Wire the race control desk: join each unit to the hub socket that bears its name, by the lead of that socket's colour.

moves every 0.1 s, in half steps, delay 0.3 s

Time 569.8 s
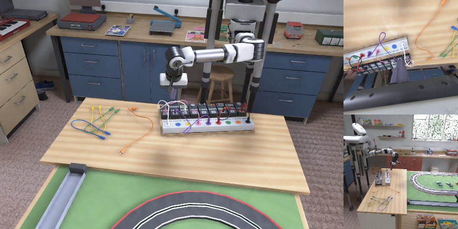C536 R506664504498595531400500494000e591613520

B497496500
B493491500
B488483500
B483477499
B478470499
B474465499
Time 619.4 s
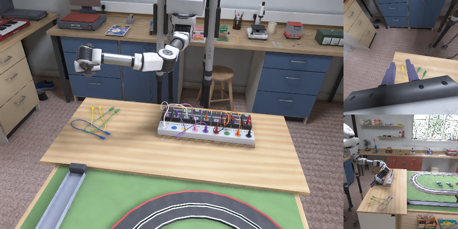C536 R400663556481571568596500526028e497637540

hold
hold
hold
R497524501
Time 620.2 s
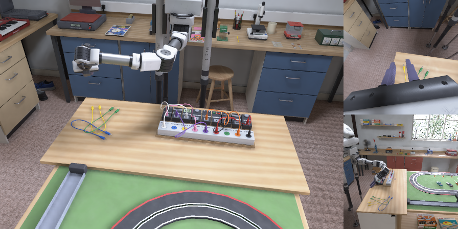C536 R399666556481571568596500526028e496639540

R486640508500502500500
R489632507
R490616508
R492586505
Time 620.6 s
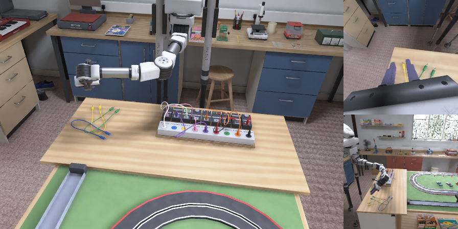C536 R396691558482571569597500525028e493652543

R495556504
R497528501
hold
hold
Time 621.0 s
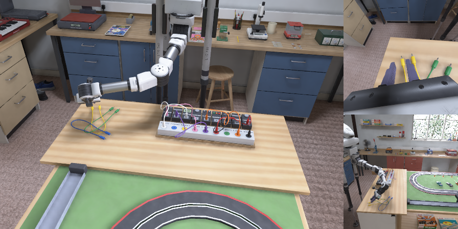C536 R394712559482570569597500525028e490660547

hold
hold
R499512516
R497526531500498500500
R499532532
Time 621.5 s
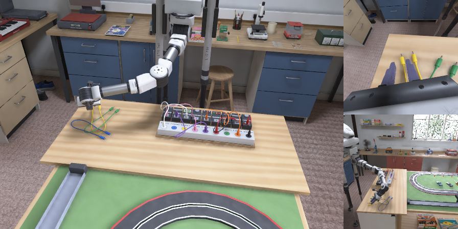C536 R394714559482571568597500525028e490661547

R498528518
R500522507
R500518504
R500514500
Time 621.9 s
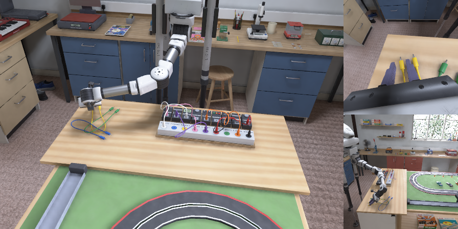C536 R394719564482571568597500526028e491664548

R500510500
R500506500
hold
R500502500500500500472
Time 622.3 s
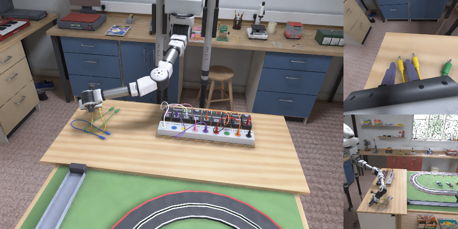C536 R394722564482571568597500526028e491666549

hold
hold
hold
hold
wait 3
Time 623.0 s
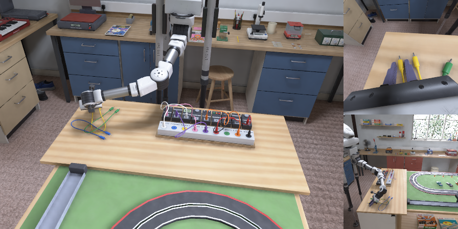C536 R394722564481571568597500526012e490666549

R500478500500494500500
R499448497500486500500
R500404488500468500500
R504376479498452499500
R511364464498436499500e603438460
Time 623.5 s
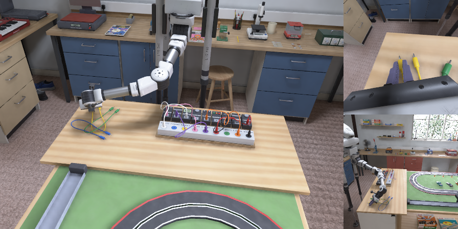C536 R393718564479571567595500530011e493664547

R515366453498426499500
R519368443500420500500
R519368439500418500500
R519370436499416497500
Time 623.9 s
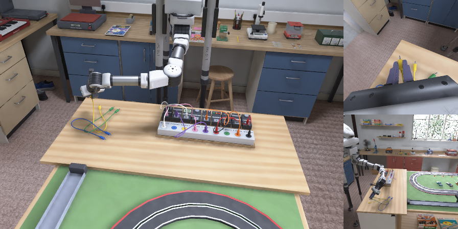C536 R395693558454572552575500566011e512653540

R521368436499418497500
R522368434499420497500
R522368434500420496500
R522370434500422496500e514366527
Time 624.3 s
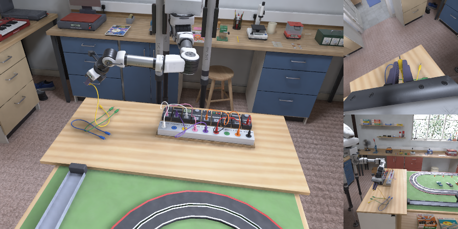C536 R399666545434573519528500596011e528631538

R524368435500424496500e499380532
R525366433501424494500e480426521
R524356435503426495500e458464507
R515336457502450497500e443484500
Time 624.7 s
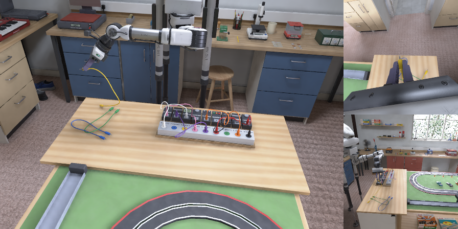C536 R404640532436575484475500597011e532604543

R507338481e439490500
R504440498500496500500e462526488
R500540500e496552481
R498500496500500500500e493510496
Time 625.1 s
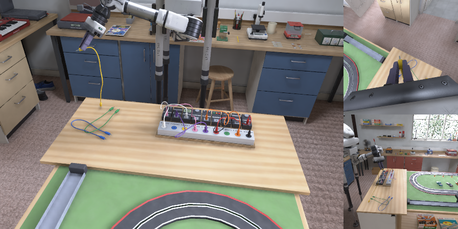C536 R407608524447577464444500583011e522598544

R498398499e470450519
R500432507
R500530504
R500500493
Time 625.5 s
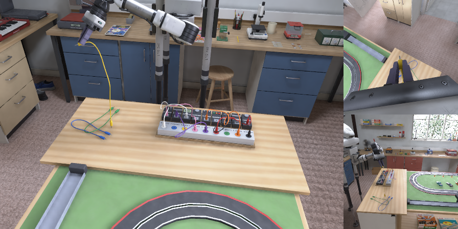C536 R407602523447577464443500582011e519599543

R499400494e460466515
R500430507e465492504
R500530507e495536485
R500500493
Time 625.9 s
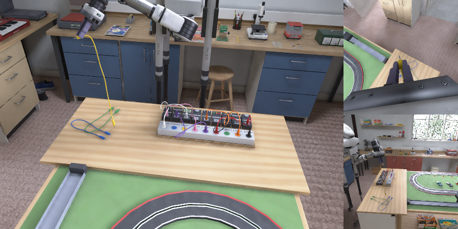C536 R407595523447577464443500582011e517596545

R500396493
R500410507
R501508510
R501556494
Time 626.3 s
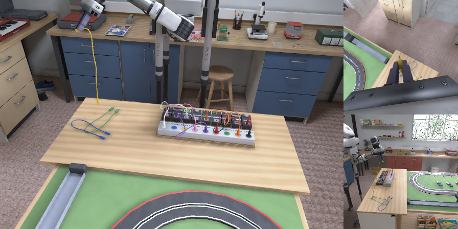C536 R407587522447577464443500582011e513594546

R501532491
hold
hold
hold
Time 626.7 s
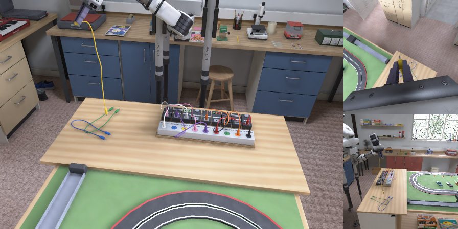C536 R407590523447577464443500582011e514595545

hold
hold
hold
hold
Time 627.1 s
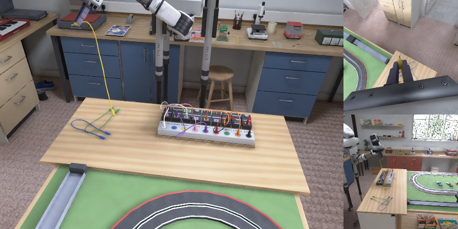C536 R407590523447577464443500582011e514595545

hold
hold
hold
hold
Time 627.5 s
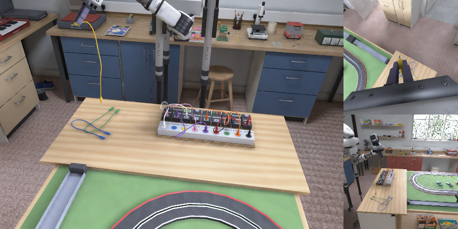C536 R407589523447577464443500582011e514595545

hold
hold
hold
hold
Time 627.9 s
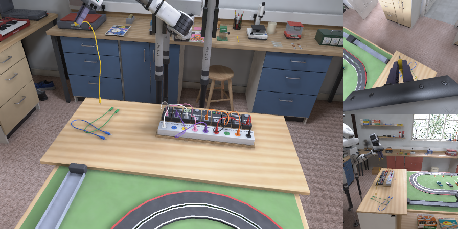C536 R407589523447577464443500582011e514595545

hold
hold
hold
hold
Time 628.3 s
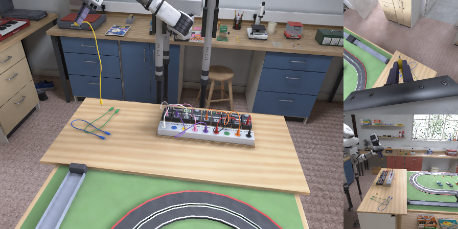C536 R407589523447577464443500582011e514595545

hold
hold
hold
hold
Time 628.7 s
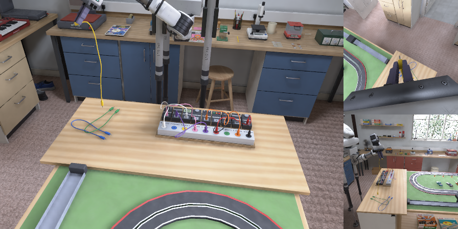C536 R407589523447577464443500582011e514595545

hold
hold
hold
hold
